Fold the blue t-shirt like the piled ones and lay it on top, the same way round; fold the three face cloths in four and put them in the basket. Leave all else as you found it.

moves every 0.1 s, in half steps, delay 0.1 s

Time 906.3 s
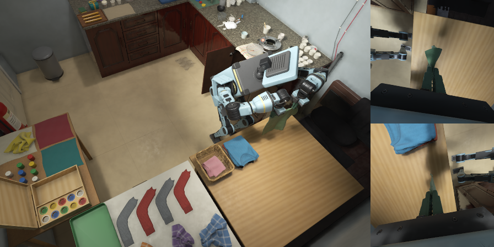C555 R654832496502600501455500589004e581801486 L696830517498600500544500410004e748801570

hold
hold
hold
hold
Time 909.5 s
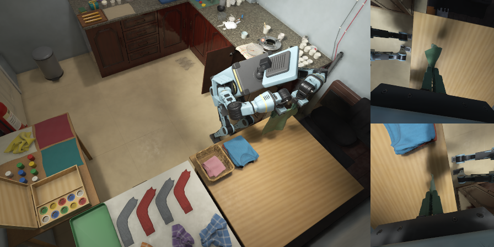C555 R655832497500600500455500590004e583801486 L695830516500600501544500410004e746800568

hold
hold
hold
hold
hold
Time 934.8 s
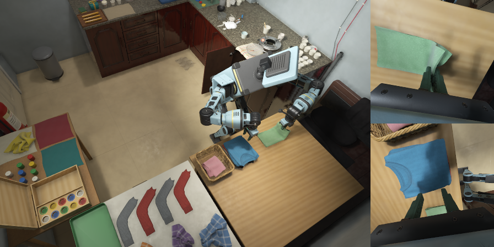C555 R612859471500600500455500590045e540821488 L691879504502600501590498544008e747822559

R482500492 L464490483502500495500
R482502492 L464494483502500495500
R482500492 L464496483502500495500
R481500490 L463498481502500493500
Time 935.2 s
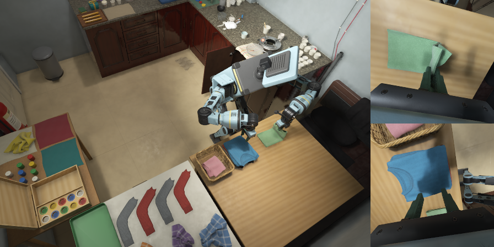C555 R608859469500600500455500589045e536821490 L683877501506600503589493544008e738820552

R481500490 L463498481502500493500
R482500492 L463500481502500493500
R482500492 L463502481502500495500
R482500492 L464506483502500495500
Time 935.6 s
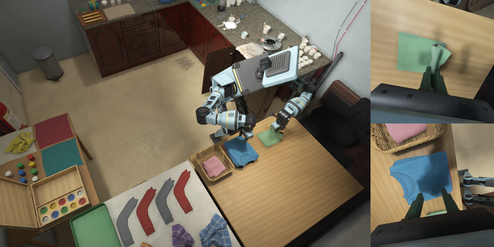C555 R604859467500600500455500589045e534822491 L675877497511599505589488544008e729820546

R485500493 L464512483502500495500e450500480
R485500495e488496509 L464518483502500495500
R485500493e488496509 L467522484
R486500492499500498500 L471524485501500496500
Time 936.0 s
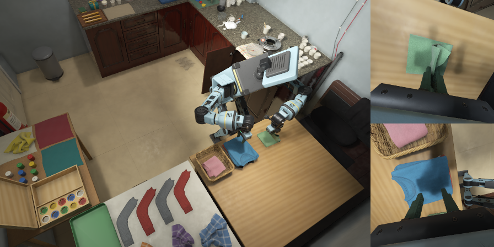C555 R600859465500600500455500589045e532823493 L667880493514599507588484544008e718820541

R490502495 L476526487502500495500
R492500495 L477524489
R492500496 L482520492501500497500
R492500496 L485518493
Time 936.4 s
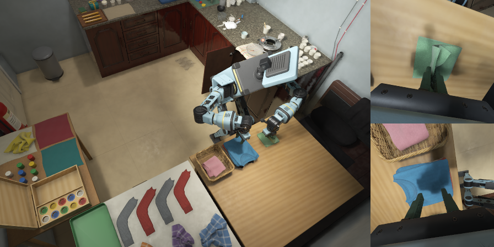C555 R598859464501600500455500589045e530823494 L662885490517598509588481544008e710824538

L488518496501500497500
R495500498 L492516496
L495510498
L497506497499500498500
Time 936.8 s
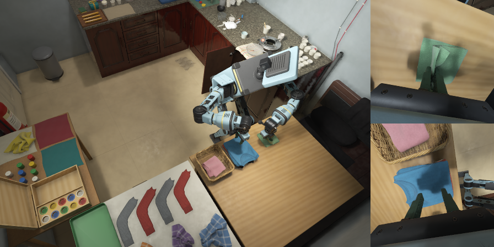C555 R597859464500600500455500590045e529823494 L660888489518598509588479544008e706826537

R500500500 L497504499
hold
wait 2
L499502498
L497506499
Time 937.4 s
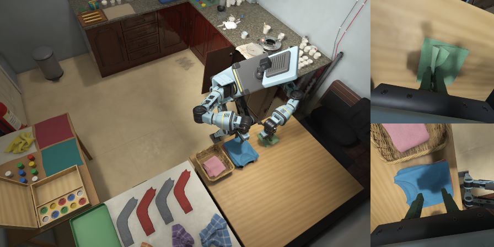C555 R597859464500600500455500590045e529823494 L659889489519598509587479544008e705827536

L496510499
L496510499501502502500
L497508499
L497506499
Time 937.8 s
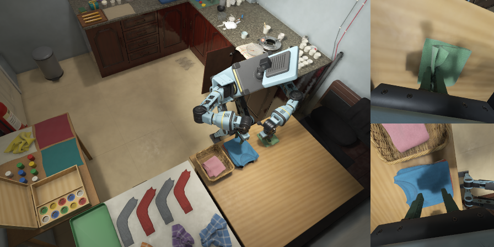C555 R597859464500600500455500590045e529823494 L659891489519598509588479543008e705828536

L497504499
hold
hold
L495502498500500500514
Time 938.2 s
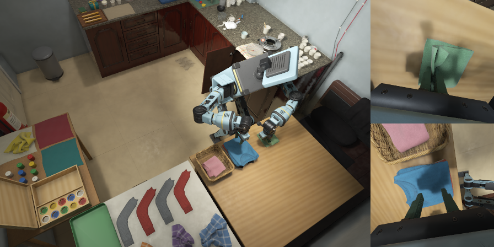C555 R597859464500600500455500590045e529823494 L658892488518598509588479543008e704828536

L490502495
L490502497e490522495
Le499530496
L500502500500500500514e501532497
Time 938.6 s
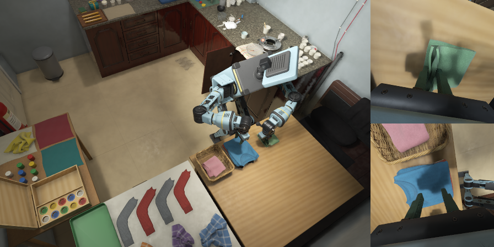C555 R597859464501600500455500590045e529823494 L657892488518598509588479543022e703830535

L497502499e497520499
L492502495
L490502495e489510500
Le493522498
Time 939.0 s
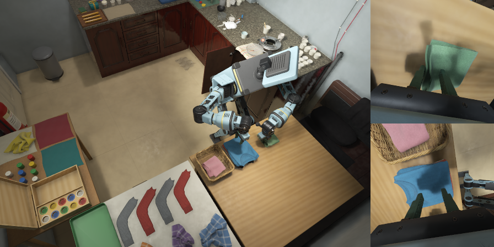C555 R597859464500600500455500590045e529823494 L656892487518598509588479543036e702835535

L500502500e500526500
L500502500500500500514e495522498
L492502496
L490502495
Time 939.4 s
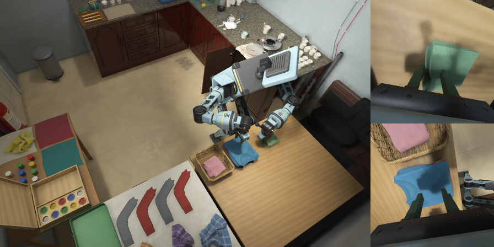C555 R597859464500600500455500590045e529823494 L655892487518598509588480543049e701839535

hold
hold
R500500500
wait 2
L500496500
L500490500
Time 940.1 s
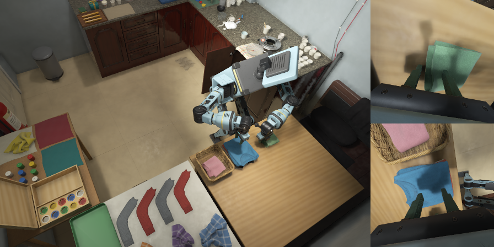C555 R597859464500600500455500590045e529823494 L654893486518598509588480543050e700840535

L500484500
R503500501 L500482500499498503500
R503500503 L503478501
R506500504501500502500 L505474502499500503500e513476502
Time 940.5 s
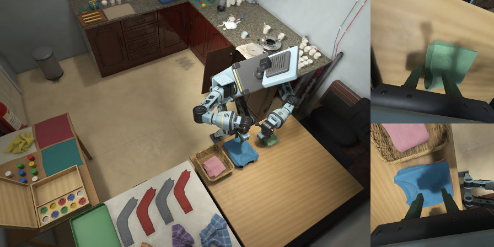C555 R597859464500600500455500590045e529823494 L654890486518598509588480543050e700839535

R508500504 L508472504497500503500e523466504
R510500505 L512470504498500505500e525472504
R515500507 L516472509498506505500
R520502508 L522476513497514503500
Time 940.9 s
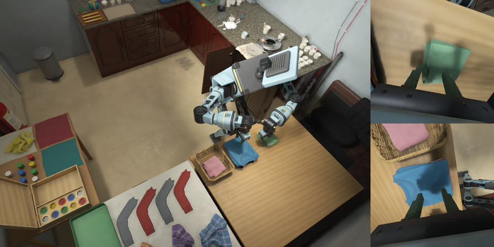C555 R598859465500600500456500590045e530823494 L656884487515599507588483544050e704833536

R528502511 L532478518495518504500
R533504516 L541478524495518504500
R543506518 L550478531495520504500
R547508519 L556480537497520503500
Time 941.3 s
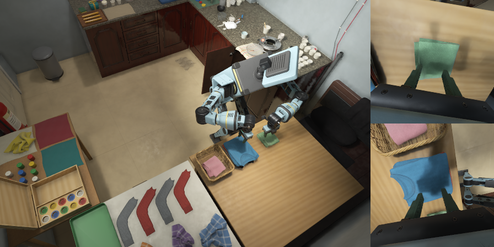C555 R604860467500600500456499590045e534822491 L662879491513599502593487533050e715831539

R551508522 L562482541498520505500e581492536
R553510523 L564484542498520505500
R555510522e540492481 L564484542495520504500
R553510523e539490484 L562484541495520504500
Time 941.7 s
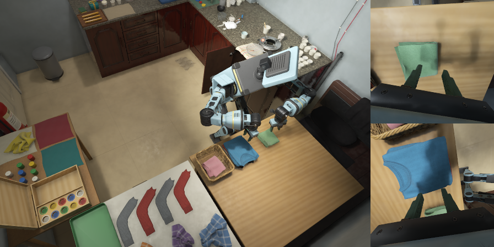C555 R615862472500600500456500590045e541822487 L675875500509600497598491519050e733830546

R551512522e543492484 L559486540497520503500
R548514521e541498485 L557488539497520503500
R547512519e542494487 L552486537495522504500
R545512520 L549488535497522503500
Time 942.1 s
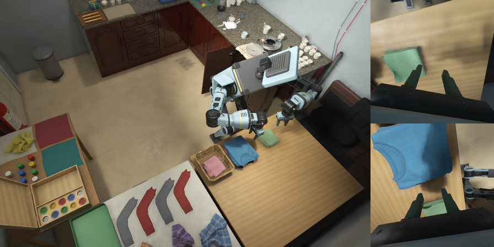C555 R626864477499600500455500590045e551820484 L688871509506599491600495504050e747830558

R545514520 L547488536497522503500
R545516520 L547488534495522504500
R545518520 L547488534495522504500
R545520520 L547488536495522504500
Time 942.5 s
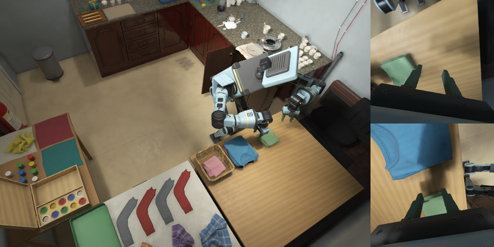C555 R636867481500600500455500590045e560820481 L698869517501599487599497487050e758831570

R545522520 L545490537495522504500
R545522520 L545492535497522503500
R545522520 L545492535497522503500
R545524520e545502496 L543490535495520504500
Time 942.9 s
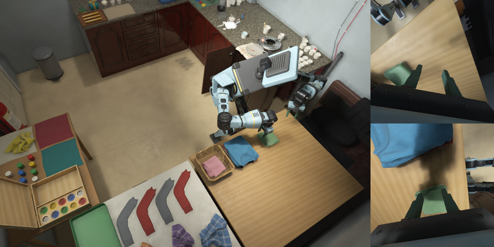C555 R646872486500600500455500590045e570821480 L708866525496598483596499471050e766833584

R543524518 L540492534495520504500
R540522517 L538494533494520502500
R537522514 L534494530496518501500
R533520514500500500503 L530494525497516503500
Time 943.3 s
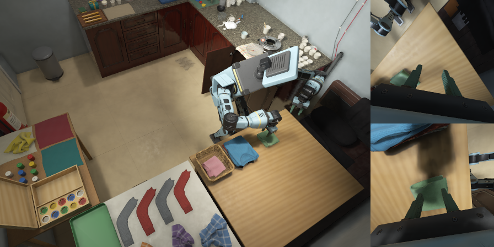C555 R655877490500600500455500590045e579823479 L717865532491598480590500456050e771834599

R528516511 L525496521497512503500
R522514509 L521498518498510501500
R518512508 L516498513498508501500
R513508506 L510500509499506503500
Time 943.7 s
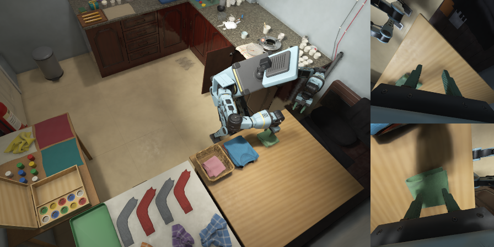C555 R661880492499600500455500590048e586825479 L723864537487597479585499447050e773835609

L506500504
L503500501
R500500500
hold
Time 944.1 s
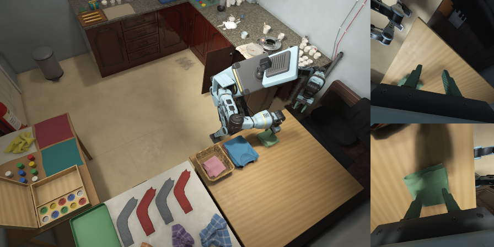C555 R663882493500600500455500590048e588825479 L724864538486597478583500445050e773835611

R501500502
R498504507497502499500
R499508515494502496500
R497512522492500495500
R499518526487500494500e503494501
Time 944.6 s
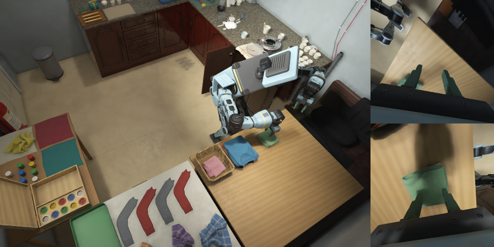C555 R663882495501600498456502590048e587825479 L724864538486597478584500445050e773835611

R499522526485500493500 Le501494502
R500524523486500492500
R497526516489500493500
R498530511492500495500
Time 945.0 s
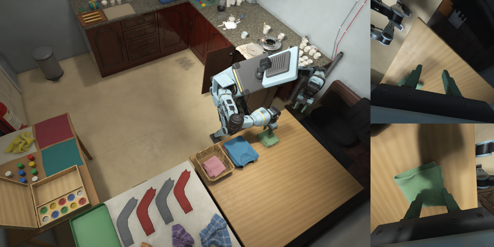C555 R663887500506599488456513589048e588825479 L724864538486597478584500445050e773834611

R498534507493500498500
R500534506496500499500
R499530504497500499500
R501522502
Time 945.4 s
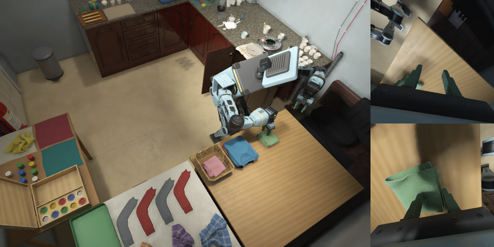C555 R662894502508598483457519588048e589828479 L724864538486597478584500445050e773834612

R500512500499500498500
hold
hold
hold
